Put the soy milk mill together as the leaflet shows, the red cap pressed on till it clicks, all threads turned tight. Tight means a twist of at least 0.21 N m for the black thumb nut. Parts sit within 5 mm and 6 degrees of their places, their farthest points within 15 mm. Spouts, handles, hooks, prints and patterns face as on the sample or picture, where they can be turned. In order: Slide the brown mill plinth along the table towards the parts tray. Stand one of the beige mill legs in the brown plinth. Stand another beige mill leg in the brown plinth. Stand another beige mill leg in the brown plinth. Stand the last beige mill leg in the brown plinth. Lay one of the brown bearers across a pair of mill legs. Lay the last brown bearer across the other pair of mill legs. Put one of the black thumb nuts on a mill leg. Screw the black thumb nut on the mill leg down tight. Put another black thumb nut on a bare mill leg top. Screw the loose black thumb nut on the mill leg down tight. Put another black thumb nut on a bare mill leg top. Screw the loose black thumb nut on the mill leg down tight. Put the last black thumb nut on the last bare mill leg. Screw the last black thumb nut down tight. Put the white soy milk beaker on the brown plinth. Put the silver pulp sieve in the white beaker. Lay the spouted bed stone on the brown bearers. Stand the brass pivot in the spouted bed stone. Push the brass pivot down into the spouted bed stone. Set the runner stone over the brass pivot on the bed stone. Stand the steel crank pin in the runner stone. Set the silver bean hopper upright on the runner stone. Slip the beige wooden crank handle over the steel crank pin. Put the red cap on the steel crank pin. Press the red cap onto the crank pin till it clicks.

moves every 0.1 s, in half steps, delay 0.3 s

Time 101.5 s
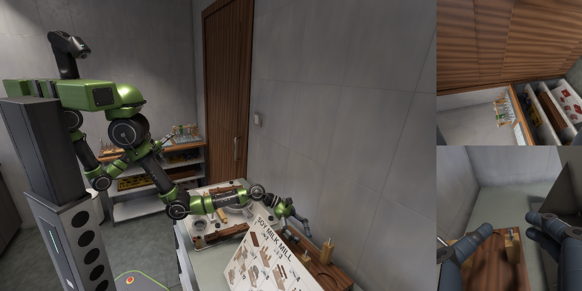C521 R579646401537537415408499460042t500470645i512529646m488529646e456638436 L421629581568533565474594480126t500603627i512398629m488398629e336644500

R470504566442468531500t500498501
R472506566440466532500m500503501
R474506566440466530500
R474508568440464530500
R474508568442464528500
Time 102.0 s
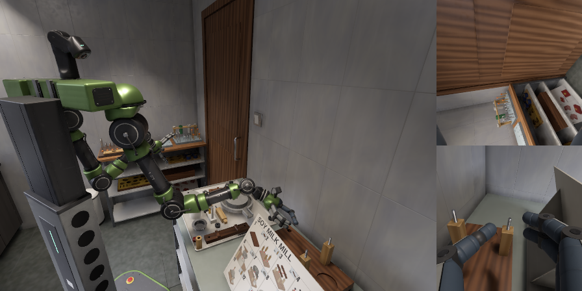C521 R573644415547516413420468450037t500472645i512527646m488527646e447641439 L421629580568533565474594480126t500603627i512398629m488398629e336644500

R474508570442462528500
R474508572441460526500
R474508572439460524500
R472510574439460522500
R472508574439460522500
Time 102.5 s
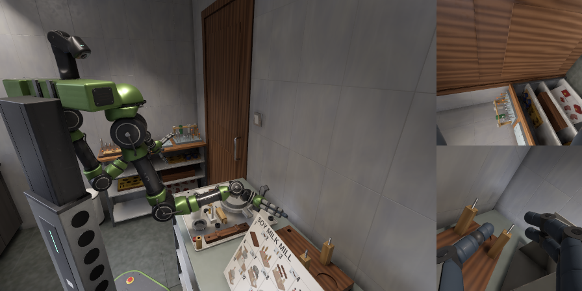C521 R568646430569493428444431454039t500471646i512528646m488528647e436644439 L421629580568533565474594480126t500603627i512398629m488398629e336644500

R470508576441458522500
R470508576441456520500
R469508578441456520500
R466508576441456518500
R462508576441454516500
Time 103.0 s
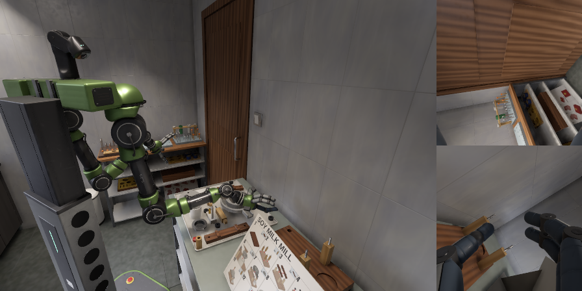C521 R563648447589480458469408478039t500471646i512528646m488528647e426645436 L421629581568533565474594480126t500603627i512398629m488398629e336644500

R460508576441454516500
R458508577441452514500
R458506577441452512500
R454508573443450511500
R452508571443450511500
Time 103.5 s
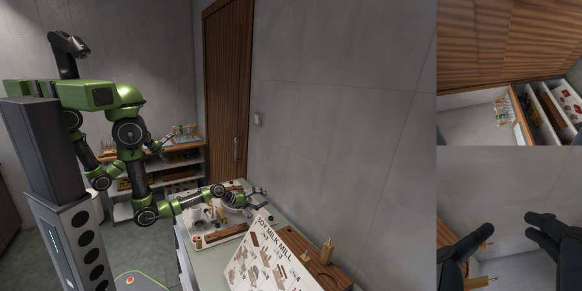C521 R556650465599483499483402512039t500471646i512528646m488528647e419646433 L421629581568533565474594480126t500603627i512398629m488398629e336644500

R448510569442450509500
R448508569442450507500
R446510565444448505500
R444510561444448505500
R441510560444446505500
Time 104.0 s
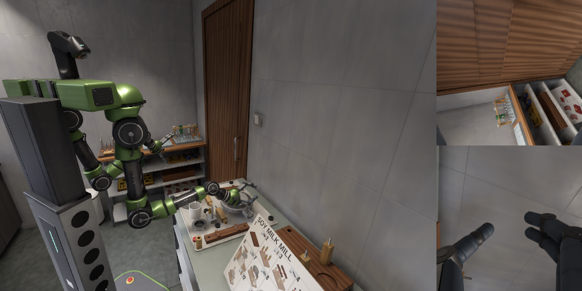C521 R547653482592499539480414546039t500471646i512528646m488528647e414646431 L421629581568533565474594480126t500603627i512398629m488398629e336644500

R439508558444446505500
R437510554446446503500
R437510550448446501500
R437512546448444501500
R436510542448444499500
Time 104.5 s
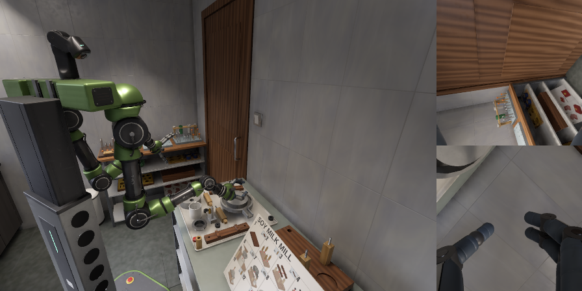C521 R534656496571525566461437567039t500471646i512528646m488528647e413646430 L421629581568533565474594480126t500603627i512398629m488398629e336644500

R434512540448442499500
R434514536450442497500
R434516532450442497500
R436516528452442497500
R437516526452440495500
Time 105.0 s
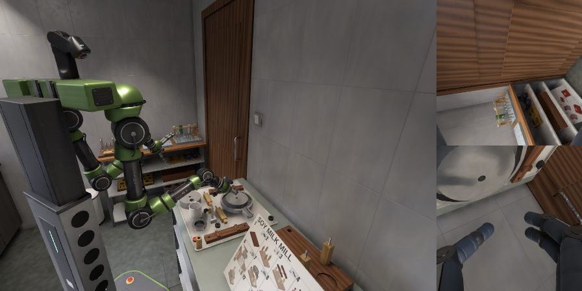C521 R520659506541553574433463564039t500471646i512528646m488528647e415646431 L421629581568533565474594480126t500603627i512398629m488398629e336644500

R439518524452440495500
R439520520453440493500
R441522518453440493500
R443524513455440493500
R445526513455438493500
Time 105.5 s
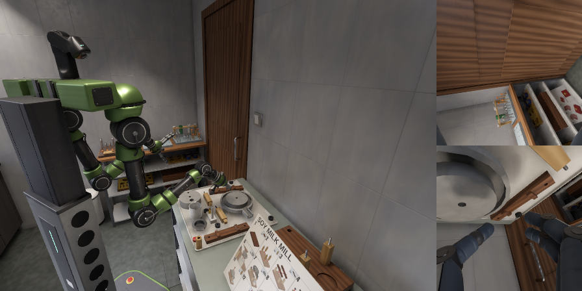C521 R506664512513578562409485539039t500471646i512528646m488528647e419646434 L421629581568533565474594480126t500603627i512398629m488398629e336644500

R449530511457438491500
R451536511457438489500
R454544507461442490500
R460548506467448490500
R472548504478462493500
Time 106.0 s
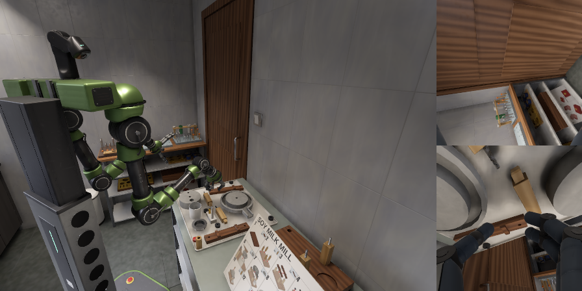C521 R493671515496595531400498493039t500471646i512528646m488528647e421646436 L421629581568533565474594480126t500603627i512398629m488398629e336644500

R482542501486476495500
R492528498
hold
hold
hold
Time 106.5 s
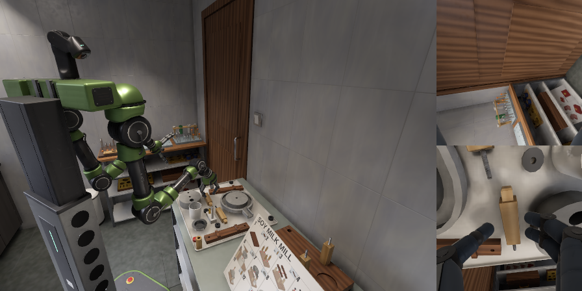C521 R487681515495599513406500467039t500471646i512528646m488528647e421646436 L420629581568533565474594480126t500603627i512398629m488398629e336644500

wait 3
R500498500
hold
hold
R502512500
R502526500
R502542500
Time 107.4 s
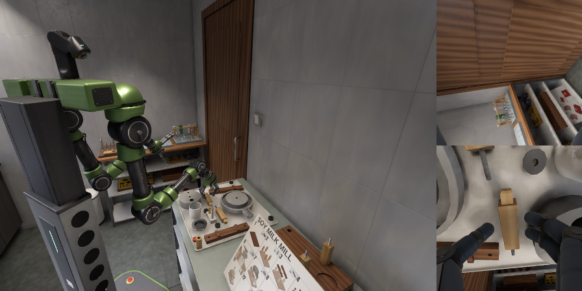C521 R487681515495599513406500467039t500471646i512528646m488528647e421646436 L420629581568533565474594480126t500603627i512398629m488398629e336644500

R500548498
R500546498
R498536498502498500500t500505500i500497501m500495500
R498522498i500496501
R496508498t500505500i500496500m500495500
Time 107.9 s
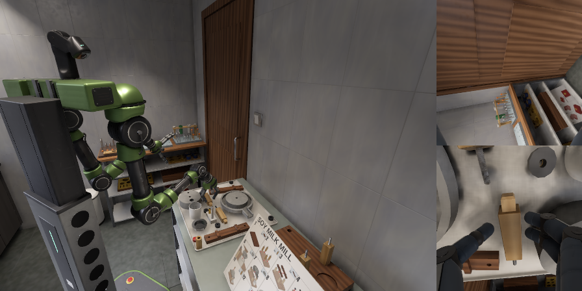C521 R488689515495599513406499467039t500471646i512528646m488528647e420646436 L421629581568533565474594480126t500603627i512398629m488398629e336644500

Rt500505500i500494500m500495500
Rt500501500i500498500m500499500
Rt500510497i500492498m500492498
Rt500522491i500483494m500483494
Rt500532483i500475489m500475489
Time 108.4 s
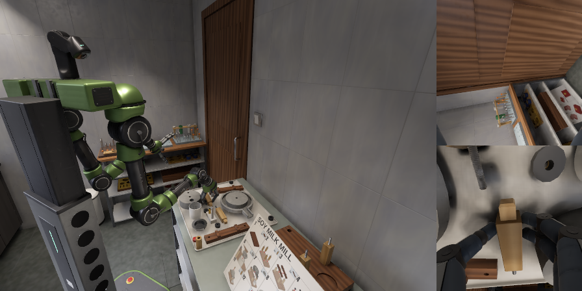C521 R488692515495599514406500466028t500477646i512523647m488522647e420646435 L420629581569533565474594480126t500603627i512398629m488398629e336644500

R500498498t500528486i500477491m500477491
R508498500m500476491
R520498501i500475490m500475490
R526498502t500527487
R526498502t500521491i500480493m500480493
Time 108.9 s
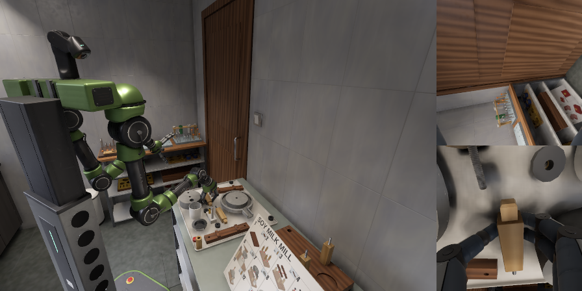C521 R488692515495599513406500466023t500481644i512522646m488521646e420646435 L420629581568533565474594480126t500603627i512398629m488398629e336644500

R518498501t500507497i500493498m500493498
Rt500499500i500501500m500501500
R502498498t500498500i500502500m500502500
Rt500498500i500504500m500504500
Rt500497500i500504500m500504500
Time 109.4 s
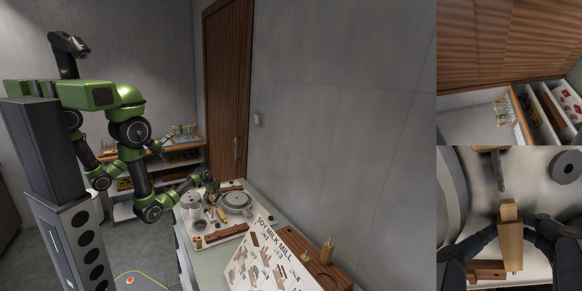C521 R493692516495599514406499466026t500479644i512522646m488522647e422646438 L421629581568533565474594480126t500603627i512398629m488398629e336644500

Rt500497500
Rt500497500
Rt500497501
Rt500497501m500501500
hold
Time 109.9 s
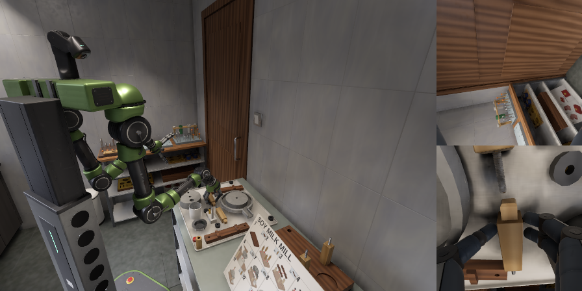C521 R493692516495599514406500466035t500474644i512527647m488527647e422646437 L421629581568533565474594480126t500603627i512398629m488398629e336644500

hold
R496498504496502498500t500499500
R495496510490502497500
R491494519482502493500t500499500
R489494525473500490500
R486496531467500488500
R484496537463502486500
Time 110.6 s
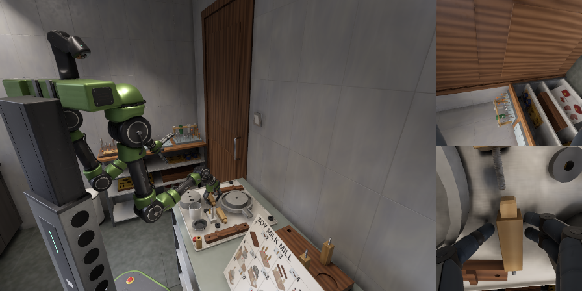C521 R492692517497600509406500467038t500472645i512527647m488527647e424645439 L420629580568533565474594480126t500603627i512398629m488398629e336644500

R484496539461502486500
R484498541459502486500
R484498537463502486500
R486500531467502488500
R489500523475502491500
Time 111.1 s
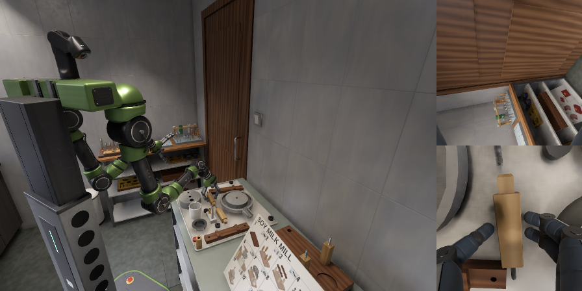C521 R490692524506598482405500467039t500472645i512527647m488527647e429643452 L421629581568533565474594480126t500603627i512398629m488398629e336644500

R493500514484500495500
R494500508492500496500
hold
hold
Rt500504500i500496500m500495500
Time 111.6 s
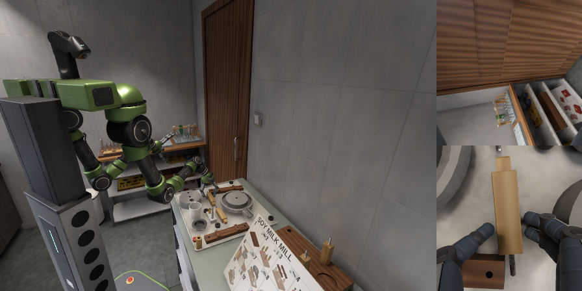C521 R488692529512593465405500468039t500472645i512527647m488527647e431640463 L420629581568533565474594480126t500603627i512398629m488398629e336644499

R500498498i500495500
Rt500504500i500495500m500495500
Rt500504500i500495500m500495500
Rt500504500i500495500m500495500
Rt500504500
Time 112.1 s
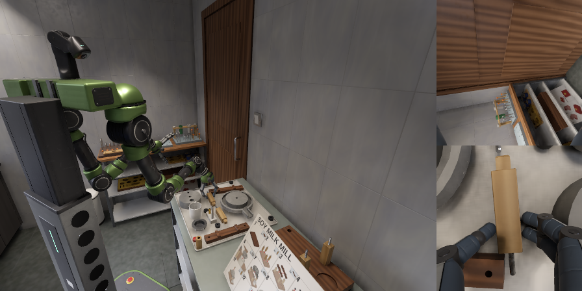C521 R488692529512593464405500468031t500475645i512523647m488523647e431640463 L420629581569533565474594480126t500603627i512398629m488398629e336644499

Rt500512496i500490497m500490497
Rt500526488i500480492m500480492
Rt500534481i500473487m500473487
Rt500531483i500474488m500474488
Rt500532483i500472487m500471487
Rt500532483i500470486m500470486
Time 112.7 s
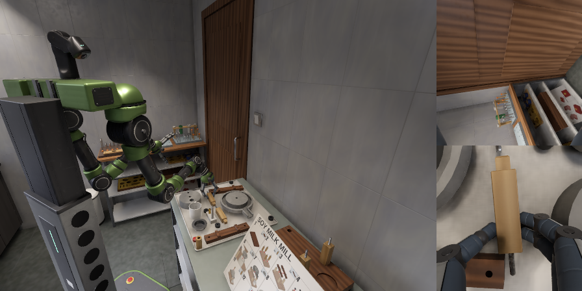C521 R488692529512593464405500468024t500479644i512520647m488520647e431640463 L420629581569533565474594480126t500603627i512398629m488398629e336644499

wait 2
R498488498
R498474498
R498458498
R502444498
R511424489504504498500
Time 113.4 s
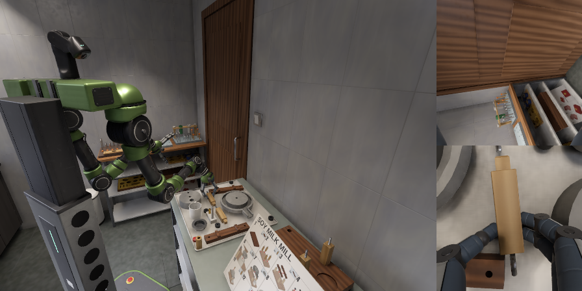C521 R488690529512593465405500468023t500480644i512520647m488520647e431640463 L420629581569533565474594480126t500603627i512398629m488398629e336644499

R525408478510508495500
R546402459522514493500
R565406442529520490500
R582420427537526486500
R591434418541530484500
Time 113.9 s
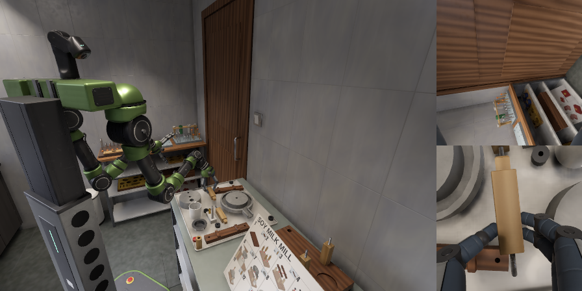C521 R490677527513594468404503471023t500480644i512520647m488520647e432641462 L420629581569533565474594480126t500603627i512398629m488398629e336644499

R599450416543532483500
R601460414545532483500
R603470412545534481500
R603476410547534481500
R603482410547534481500
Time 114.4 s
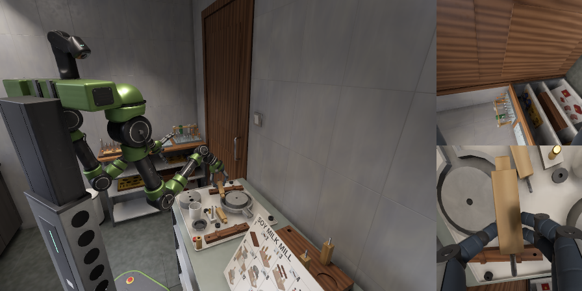C521 R509662512518598493402518494023t500480644i512520647m488520647e433643451 L420629580569533565474594480126t500603627i512398629m488398629e336644499

R603486410547534481500
R603492410547534479500
R603494410547534479500
R601500410547534479500
R603502412547534481500
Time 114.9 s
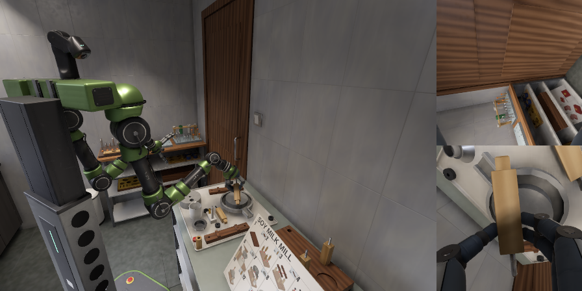C521 R532658494532592521407527526023t500480644i512520647m488520647e432645442 L421629580569533565474594480126t500603627i512398629m488398629e336644500

R603506412547534481500
R603508412547534481500
R601512412547534481500
R601514414547534481500
R601516416547534481500
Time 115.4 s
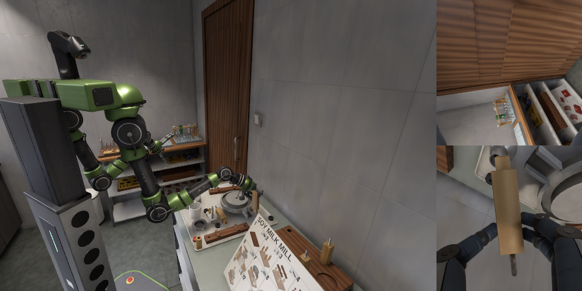C521 R555658475552576540421524557023t500480644i512520647m488520647e434644438 L421629581569533565474594480126t500603627i512398629m488398629e336644500

R601520418547534481500
R594524422543532483500
R580526433537528486500t500531484i500469485m500469485
R557524453527520488500
R536520470518514493500
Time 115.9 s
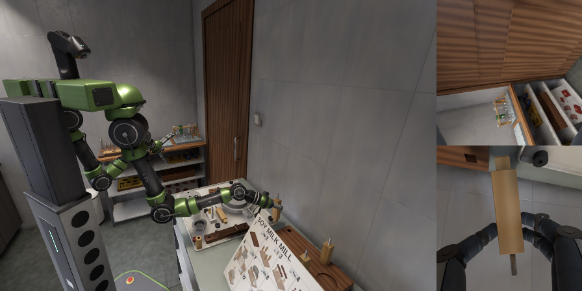C521 R580662455573549547443506582023t500480644i512520647m488520647e443642436 L421629580569533565474594480126t500603627i512398629m488398629e336644500

R517512485
hold
hold
hold
R496504502500500496500
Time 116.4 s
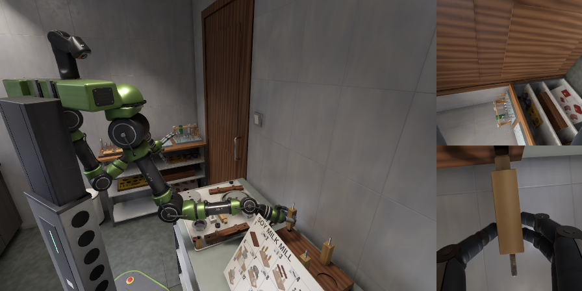C521 R589666448580539546452497587023t500480644i512520647m488520647e449641435 L421629581568533565474594480126t500603627i512398629m488398629e336644500

R496514504
R494524504500500496500
R496526502
R498530502
R500532500
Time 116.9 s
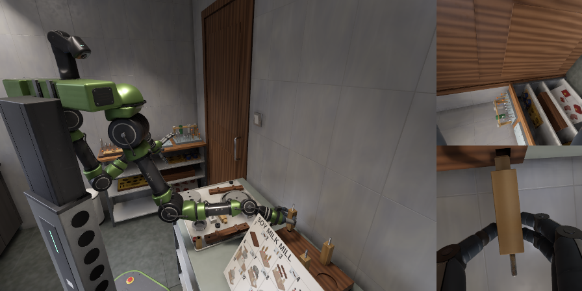C521 R589669449581537545452499588023t500480644i512520647m488520647e449641435 L421629580568533565474594480126t500603627i512398629m488398629e336644500

R500544500
R500550500
R500554500t500533482i500471487m500471486
R500552500
R498542498
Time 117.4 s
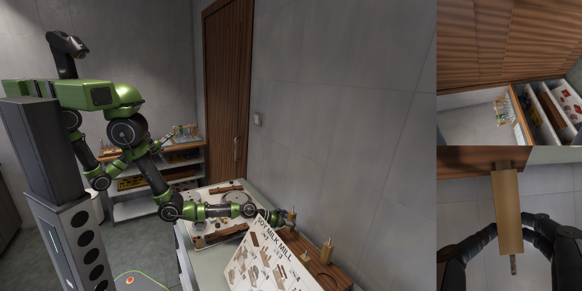C521 R589672450582536546451499587023t500480644i512520646m488520647e450640435 L420629581569533565474594480126t500603627i512398629m488398629e336644500

hold
R498530500
hold
hold
R498520500
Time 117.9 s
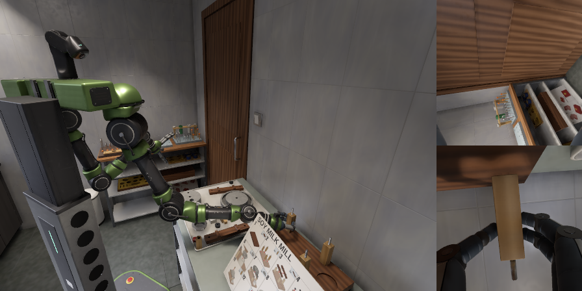C521 R589675449582535546452499587023t500480644i512520646m488520646e451640435 L420629580569532565474595480126t500603627i512398629m488398629e336644500

R498512498
R498504500
R498498500t500526488i500477491m500477491
R498498500t500509497i500492498m500492498
Rt500499500i500501500m500501500
Rt500498500i500502500m500502500
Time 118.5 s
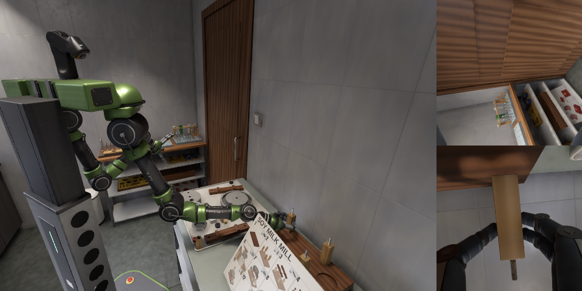C521 R589675449581537545452499588023t500480644i512520647m488520646e450640435 L421629581568533565474594480126t500603627i512398629m488398629e336644500

Rt500497500i500503500m500503500
Rt500497500i500504500m500504500
Rt500493501i500506500m500507500
hold
Rt500496501m500504500
R498496498m500501500
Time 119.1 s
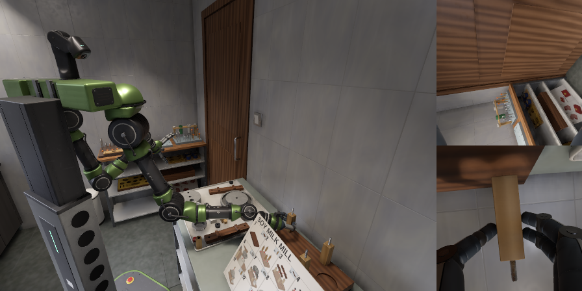C521 R589675450581537545452499588032t500475644i512525647m488524647e450640435 L421629581568533565473594480126t500603627i512398629m488398629e336644500

hold
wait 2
R486490493
R471480484t500499501
R452470473
R440464467t500502501i500498500m500497500
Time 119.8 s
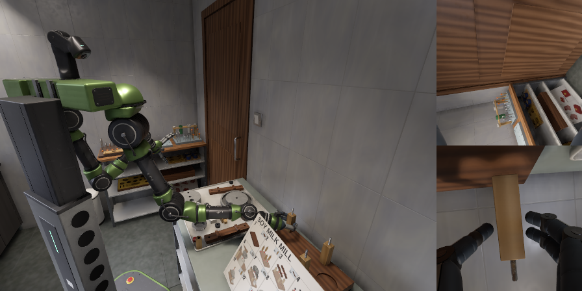C521 R589675449581537545452499588041t500470645i512529647m488529647e450641435 L421629580568533565474594480126t500603627i512398629m488398629e336644500

R438464474496496500500t500507499i500494499m500494499
R439470486490492503500t500502500i500498500m500498500
R436478504480486507500
R429484520471478512500
R418486535459470516500t500499500
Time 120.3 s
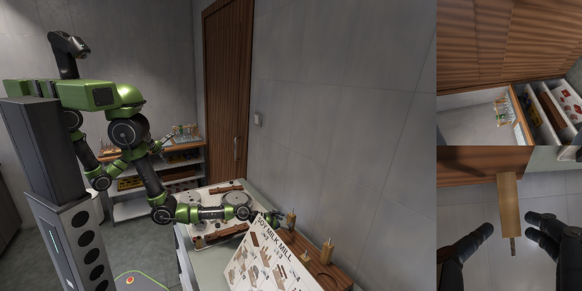C521 R578668444580539546450500587034t500474645i512525646m488525646e438644434 L420629580568533565474594480126t500603627i512398629m488398629e336644500

R409488545451464519500
R403490552447460521500
R403494558445458521500
R405496558443456521500
R407498560443456521500
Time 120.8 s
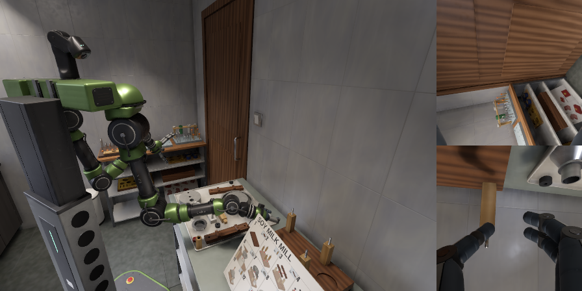C521 R563666450567558547435515574037t500472646i512526647m488526647e427645434 L421629581568533565474594480126t500603627i512398629m488398629e336644500

R407500562443456521500
R409502561443458523500
R409504561443458523500
R412504563445458523500
R410506565445458523500
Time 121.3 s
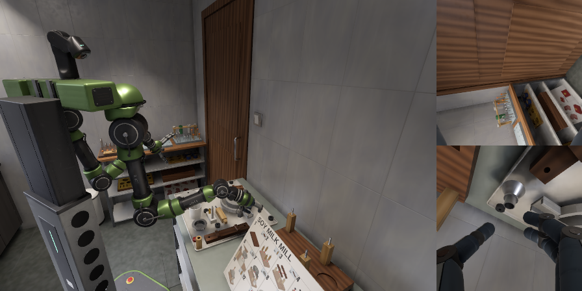C521 R542667463542584533413527541037t500472646i512526647m488526647e421646434 L421629581568533565474594480126t500603627i512398629m488398629e336644500

R412508565445458523500
R412512565443458523500
R414518563445458521500
R419522561449462521500
R427526554455466519500
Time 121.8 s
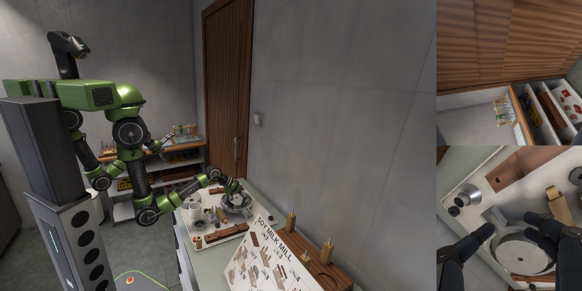C521 R523669476520598504402520501037t500472646i512526647m488526647e422646436 L421629581568533565474594480126t500603627i512398629m488398629e336644500

R446528539467476514500
R463528524479484509500
R483518511490492505500
hold
R498502500
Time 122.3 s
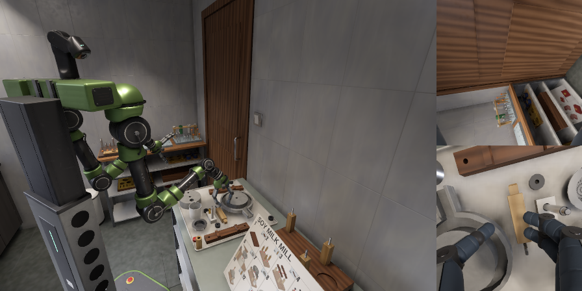C521 R507674487510596473404503472037t500472646i512526647m488526647e425645439 L421629581568533565474594480126t500603627i512398629m488398629e336644500

hold
hold
R497510490
R497524484
R495546480500502502500
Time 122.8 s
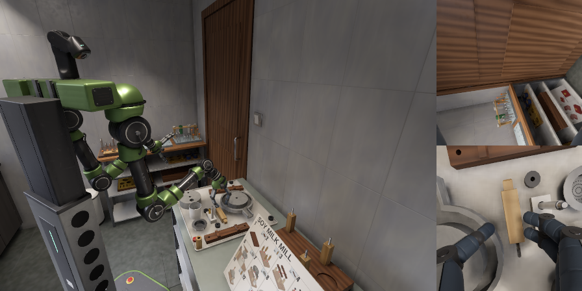C521 R506676488510595471405500470037t500472646i512526647m488526647e425645440 L421629581568533565474594480126t500603627i512398629m488398629e336644500

R497558486
R497558490
R498548496
R498536498500500498500
R498528498
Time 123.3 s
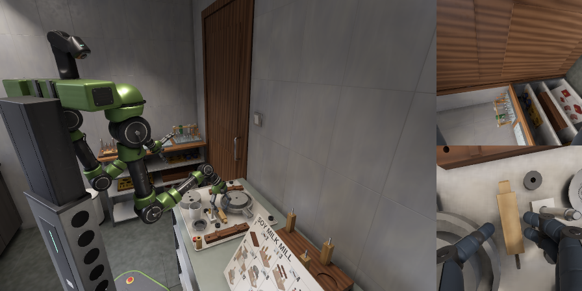C521 R506686485508595471404499471037t500472646i512526647m488526647e423646437 L421629581568533565474594480126t500603627i512398629m488398629e336644500

R498516500
hold
Rt500503501i500495500m500496500
Rt500504501m500495500
R498506500t500504500i500494500m500495500
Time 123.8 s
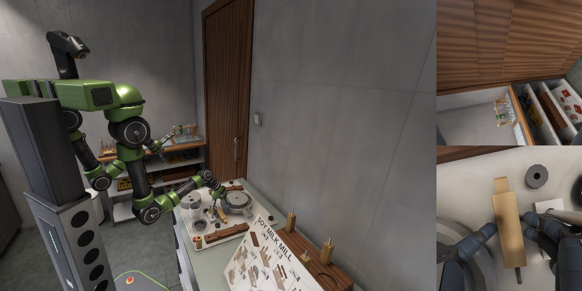C521 R505690485510595471404501471035t500474645i512526647m488526647e422646436 L420629580569533565474594480126t500603627i512398629m488398629e336644500

Rt500501500i500495500m500499500
Rt500513495i500490497m500489497
Rt500526488i500480492m500479492
Rt500535480i500473487m500471487
hold
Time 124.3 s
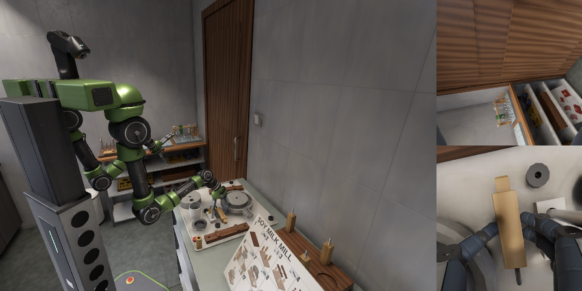C521 R506691485510595471404501471026t500479645i512521647m488523647e421646436 L420629581569533565474594480126t500603627i512398629m488398629e336644500

Ri500472487m500471487
Rt500532482
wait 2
R498492500
R498482500
R498470500
R498462498t500528487i500475490m500474490
